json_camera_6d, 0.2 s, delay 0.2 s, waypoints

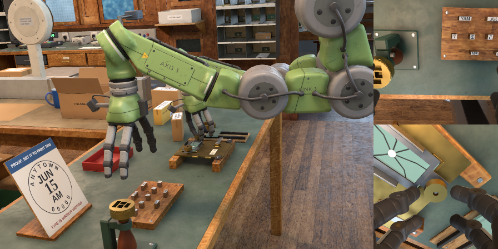R 54 28 1455, 27 89 37, -39 -25 88, 32, tips 18 -24 147, 18 24 147, -18 24 147, -18 -24 147. L -121 76 947, 7 95 30, 33 -31 89, 126, tips 18 74 147, 18 -74 147, -18 -74 147, -18 74 147. Base. Camera 535, -7 -95 -30
{"right": {"position": [0.054, 0.028, 1.455], "rotation": [-0.878, 0.390, -0.278, -0.392, -0.252, 0.885], "gripper": 0.032, "thumb": [0.018, -0.024, 0.147], "index": [0.018, 0.024, 0.147], "middle": [-0.018, 0.024, 0.147], "ring": [-0.018, -0.024, 0.147]}, "left": {"position": [-0.121, 0.076, 0.947], "rotation": [-0.941, -0.037, 0.337, 0.332, -0.308, 0.892], "gripper": 0.126, "thumb": [0.018, 0.074, 0.147], "index": [0.018, -0.074, 0.147], "middle": [-0.018, -0.074, 0.147], "ring": [-0.018, 0.074, 0.147]}, "base": [0.000, 0.000, 0.000]}

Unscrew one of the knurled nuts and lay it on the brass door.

{"right": {"position": [0.054, 0.029, 1.456], "rotation": [-0.877, 0.390, -0.279, -0.393, -0.252, 0.884], "gripper": 0.025, "thumb": [0.018, -0.019, 0.147], "index": [0.018, 0.020, 0.147], "middle": [-0.018, 0.020, 0.147], "ring": [-0.018, -0.020, 0.147]}, "left": {"position": [-0.120, 0.075, 0.947], "rotation": [-0.941, -0.038, 0.337, 0.332, -0.307, 0.892], "gripper": 0.126, "thumb": [0.018, 0.074, 0.147], "index": [0.018, -0.074, 0.147], "middle": [-0.018, -0.074, 0.147], "ring": [-0.018, 0.074, 0.147]}, "base": [0.000, 0.000, 0.000]}
